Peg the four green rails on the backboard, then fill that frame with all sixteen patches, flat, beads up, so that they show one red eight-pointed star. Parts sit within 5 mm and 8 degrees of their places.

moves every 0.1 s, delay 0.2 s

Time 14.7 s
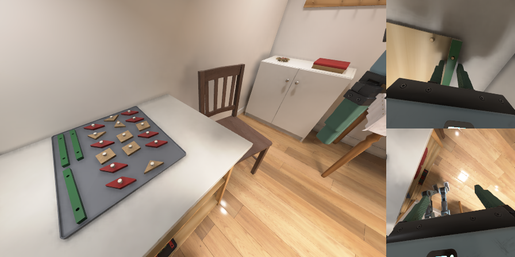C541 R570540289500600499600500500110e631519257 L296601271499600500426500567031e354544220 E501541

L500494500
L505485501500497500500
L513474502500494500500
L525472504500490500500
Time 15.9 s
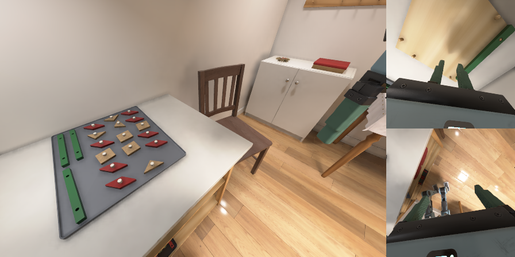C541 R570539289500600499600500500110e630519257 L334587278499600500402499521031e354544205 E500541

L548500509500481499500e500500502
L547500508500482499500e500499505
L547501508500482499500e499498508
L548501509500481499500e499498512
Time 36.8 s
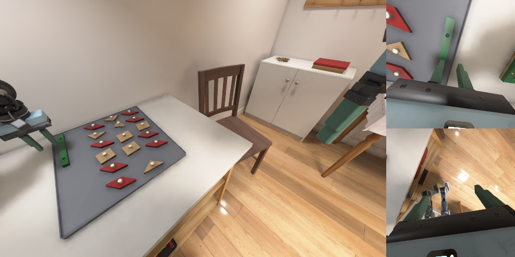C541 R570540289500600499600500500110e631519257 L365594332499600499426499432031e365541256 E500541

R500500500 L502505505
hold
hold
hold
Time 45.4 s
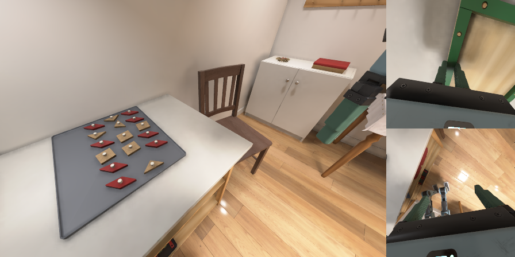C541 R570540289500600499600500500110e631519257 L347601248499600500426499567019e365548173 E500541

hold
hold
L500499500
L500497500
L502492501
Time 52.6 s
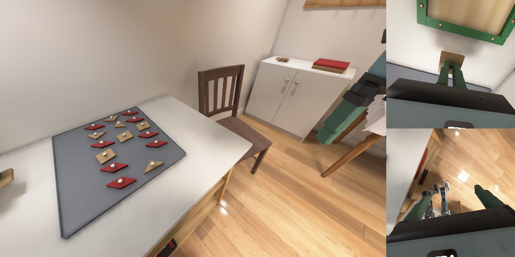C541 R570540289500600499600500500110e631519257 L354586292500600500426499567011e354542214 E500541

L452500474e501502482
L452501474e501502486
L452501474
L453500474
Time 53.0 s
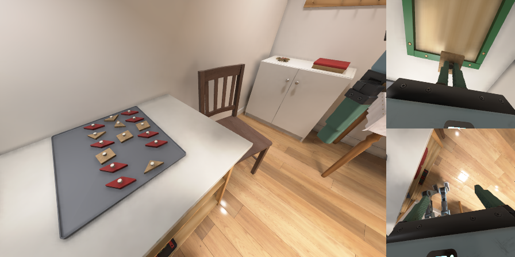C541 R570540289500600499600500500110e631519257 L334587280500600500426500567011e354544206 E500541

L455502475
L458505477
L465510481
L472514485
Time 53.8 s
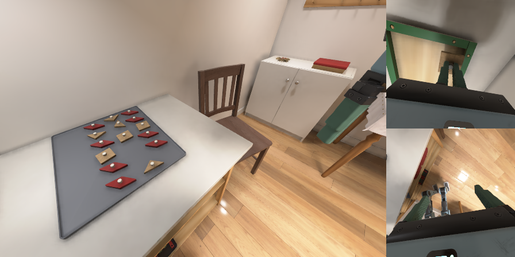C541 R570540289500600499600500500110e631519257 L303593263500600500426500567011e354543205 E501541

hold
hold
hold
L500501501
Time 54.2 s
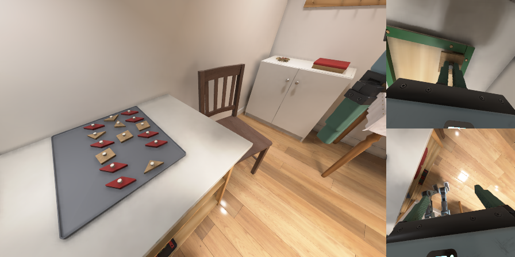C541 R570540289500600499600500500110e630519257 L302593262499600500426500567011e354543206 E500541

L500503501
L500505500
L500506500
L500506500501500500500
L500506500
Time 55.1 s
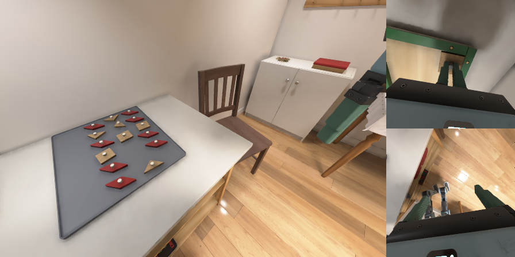C541 R570540289500600499600500500110e631519257 L302598262499600501426499567011e354543205 E500541

L498503500
L499502500
hold
hold
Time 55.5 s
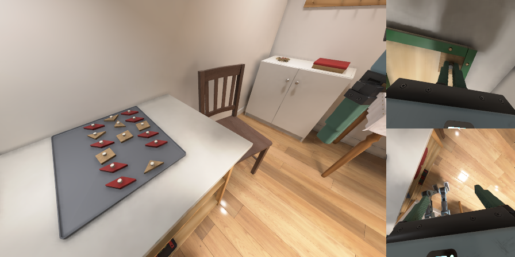C541 R570540289500600499600500500110e630519257 L301599262500600501426499567011e354543206 E500541

L500501500500500500516
Re500500500 Le500504500
hold
hold
hold
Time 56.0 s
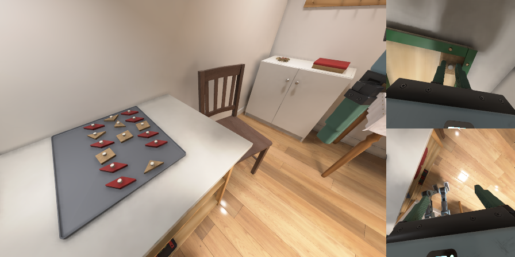C541 R570540289500600499600500500110e631519257 L301599262500600501426499567027e354544206 E500541

L500498500
L500494500
L505485503
L513475507
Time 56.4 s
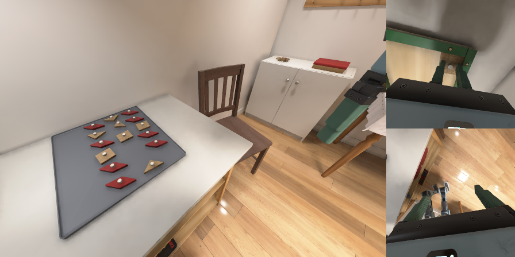C541 R570540289500600499600500500110e631519257 L302597262500600501426499567027e354544206 E500541

L525474513
L536481520
L543490524
L547496526
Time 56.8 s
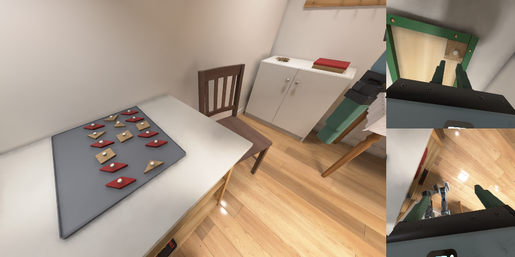C541 R570540289500600499600500500110e630519257 L313588269499600501426499567027e354543204 E500541

L548500527e499502506
L548500527e498502511
L548500527e498500514
L548500527e499498517
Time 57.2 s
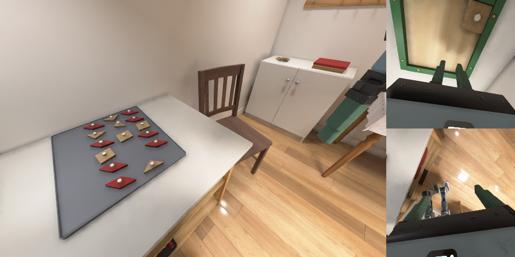C541 R570539289500600499600500500110e630519257 L334587281499600501426499567027e354543206 E500541

L548501527
L548500527
L548500527
L548500527
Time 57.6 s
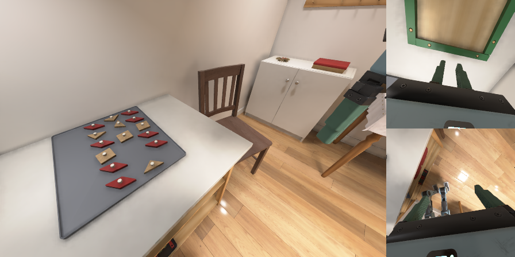C541 R570540289500600499600500500110e631519257 L355588293499600501426499567027e354543215 E500541

L548500526499500500500
L548500527
L548500527e507496537
L547500527e509494538
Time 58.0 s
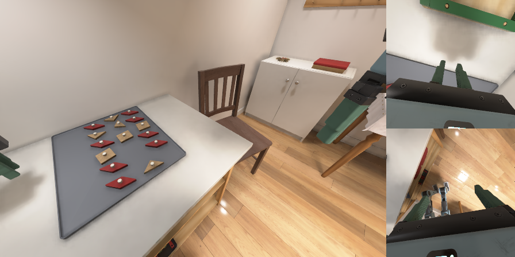C541 R570540289500600499600500500110e631519257 L373588303499600500426499567027e355542229 E501541

L548500527e512493539
L547500527e515497539
L546503526e517498539
L543508524
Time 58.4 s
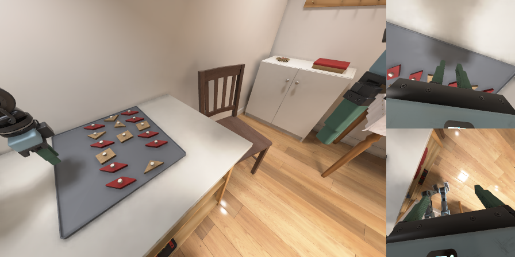C541 R570540289500600499600500500110e631519257 L395588317499600500426499567027e360540246 E500541

L538512521
L531516518
L523516513
L516512509
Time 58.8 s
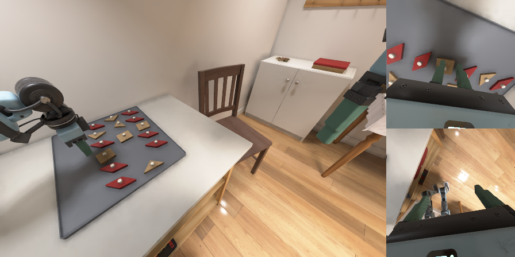C541 R570540289500600499600500500110e630519257 L411594325499600500426499567027e368541260 E500541

L509507504
L503504502
L500502501
hold
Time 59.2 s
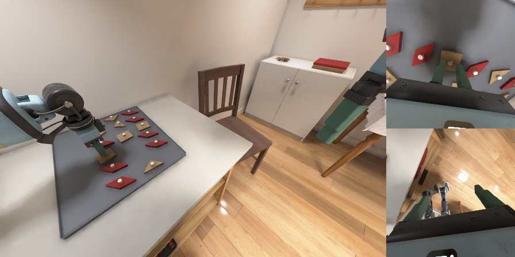C541 R570540289500600499600500500110e631519257 L414597327499600500426499567027e371542264 E500541

hold
hold
L500503500
L500507500
L500510500500500499500
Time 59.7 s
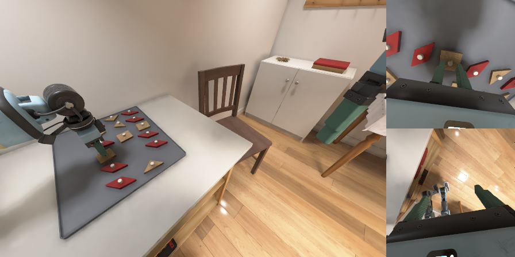C541 R570540289500600499600500500110e631519257 L414598327499600500426499567027e371542264 E500541

L500510500
L500508501
L500504501
hold
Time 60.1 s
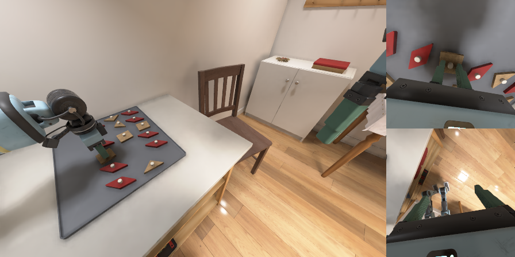C541 R570540289500600499600500500110e631519257 L414601327500600500426500567027e371544264 E500541

hold
L500500500500500500473
hold
hold
hold
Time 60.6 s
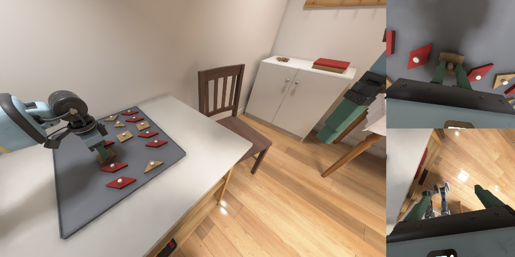C541 R570540289500600499600500500110e631519257 L414601327500600500426500567012e371544264 E500541

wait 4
L499496499
L498490499
L491478496
L481470491
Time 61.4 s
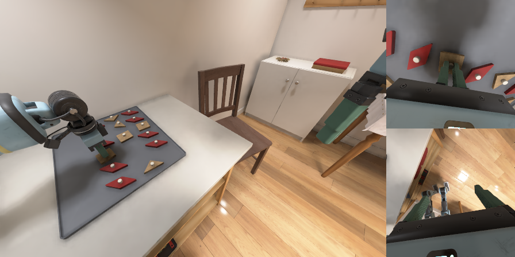C541 R570540289500600499600500500110e631519257 L414600327500600501426500567011e370543263 E500541

L468472485
L457478481500501500500e481490469
L451488478
L448495478
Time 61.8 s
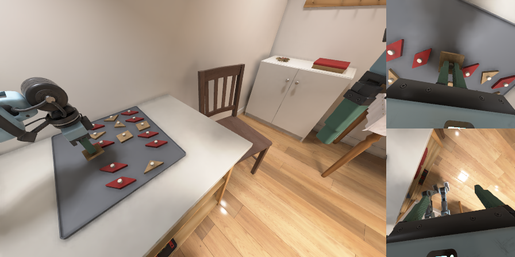C541 R570540289500600499600500500110e630519257 L404589323500600501426499567011e364539254 E500541

L448499478
L448500477499501501500
L448500477
L449500478500501500500
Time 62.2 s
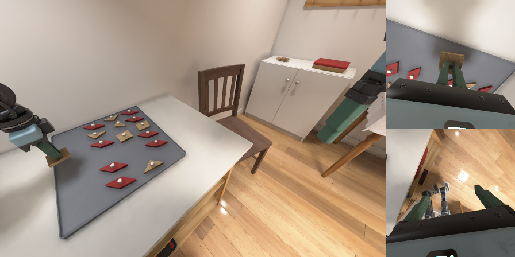C541 R570539289500600499600500500110e631519257 L382587313500600501427500568011e358540238 E500541

L448501477
L448501477500501500500
L448500477
L449500478
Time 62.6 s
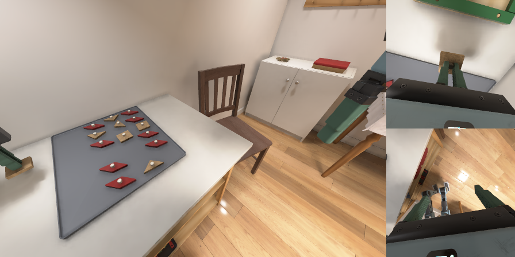C541 R570540289500600499600500500110e631519257 L359587302500600500428500569011e355542225 E500541

L451502479500501501500
L454504480
L460509483
L468514486
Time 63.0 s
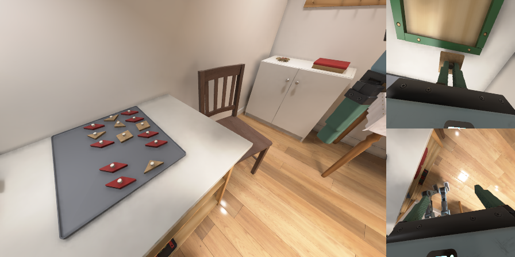C541 R570540289500600499600500500110e631519257 L338587293500600500429500570011e354542217 E500541

L477514490
L486510494
L493505497
L497502499
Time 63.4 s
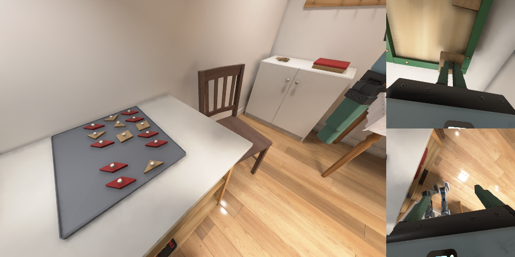C541 R570540289500600499600500500110e631519257 L325593287500600500429500570011e354543216 E501541

hold
hold
hold
L501501500
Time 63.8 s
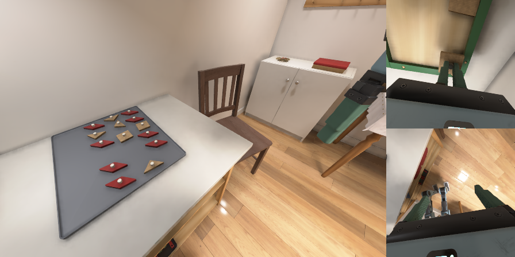C541 R570540289500600499600500500110e631519257 L324593287500600500429500570011e354543216 E500541

L500503500
L499505500
L499506501
L500506500
L501506500
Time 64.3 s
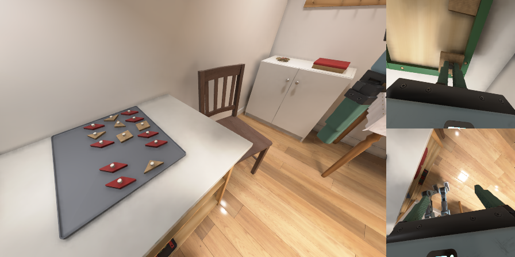C541 R570540289500600499600500500110e630519257 L324596287500600500429500570011e354543216 E500541

L500506500
L500506501
L500505502
L500504502
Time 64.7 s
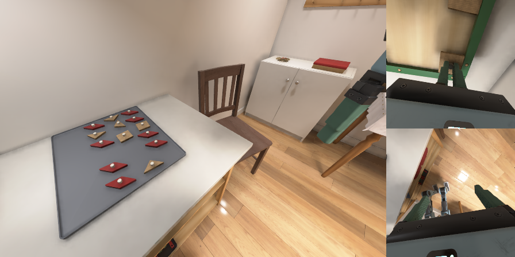C541 R570540289500600499600500500110e630519257 L324598287500600500429500570011e354543216 E500541

L500503502
hold
hold
L500500500500500500516
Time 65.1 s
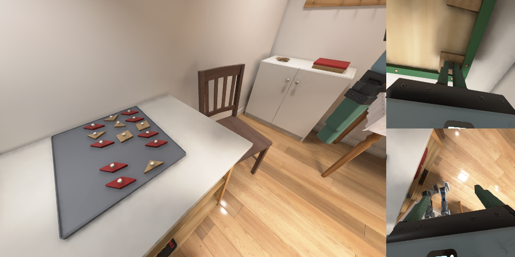C541 R570540289500600499600500500110e630519257 L324599288500600500429500570011e354543217 E500541

hold
hold
hold
L500499500
L500495500
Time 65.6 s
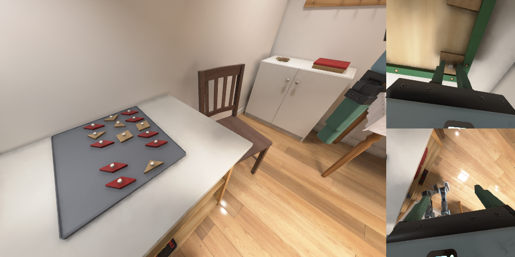C541 R570540289500600499600500500110e630519257 L324599288500600500429500570027e354543217 E500541

L504487502
L511477506
L521474514
L532479522
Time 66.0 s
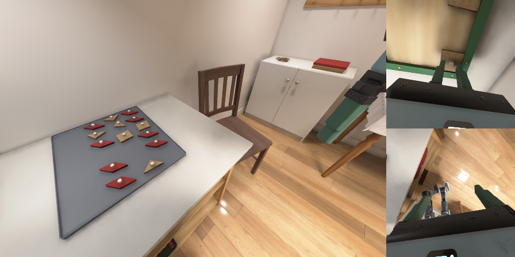C541 R570539289500600499600500500110e631519257 L327592290500600500429500570027e354542217 E501541

L540488527
L544496530
L546499531e503497525
Re500498499 L546500531e505495526
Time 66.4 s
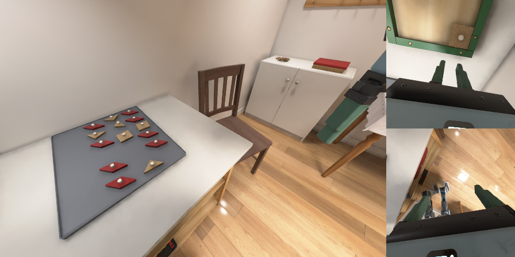C541 R570540289500600499600500500110e630519257 L344588301499600500429500570027e355542224 E500541

L546500531e506495528
L546500530
L546500530
L545500531
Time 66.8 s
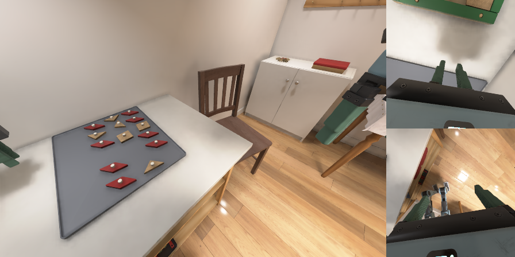C541 R570540289500600499600500500110e631519257 L364588315499600500429500570027e357541237 E500541

L545500531
L546500530e517497536
L545500530e519495535
L545500531e522495535
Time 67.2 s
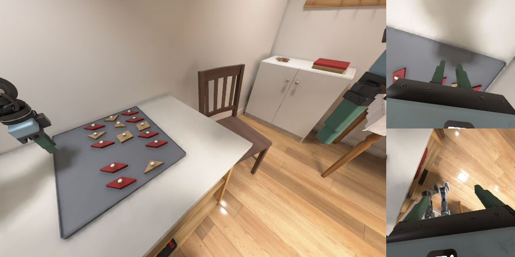C541 R570540289500600499600500500110e631519257 L384588328500600500429500570027e363540252 E500541

L545500531
L546500530
L545503529
L542507528
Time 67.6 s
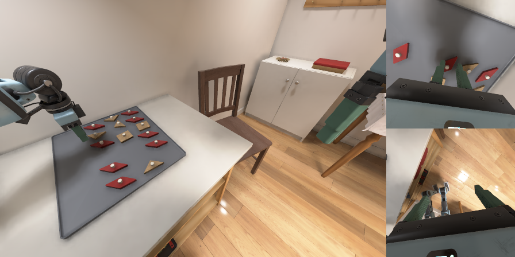C541 R570540289500600499600500500110e631519257 L403588341500600500429500570027e374539268 E501541

L538512525
L531516521
L523515516
L516513511
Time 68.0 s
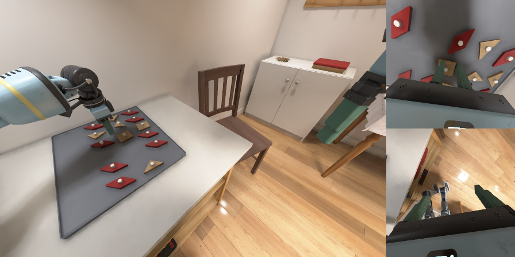C541 R570540289500600499600500500110e630519257 L417593351500600500429500570027e387540280 E500541

L509509506
L504504503
L501501501
hold
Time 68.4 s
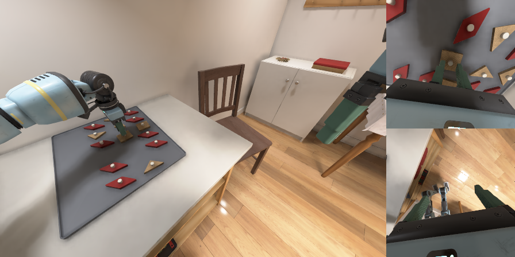C541 R570540289500600499600500500110e631519257 L422597354500600500429499570027e391542283 E500541

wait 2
L500503500
L500507500
L500510500
L500510500
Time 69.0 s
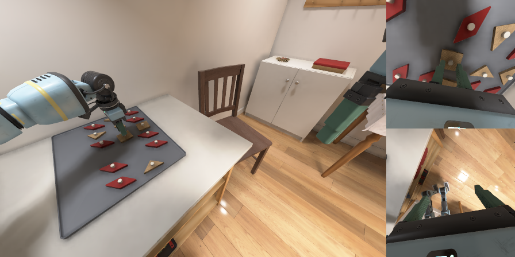C541 R570540289500600499600500500110e631519257 L422597354500600500429499570027e391543283 E500541

L500507500
L500504500
hold
hold
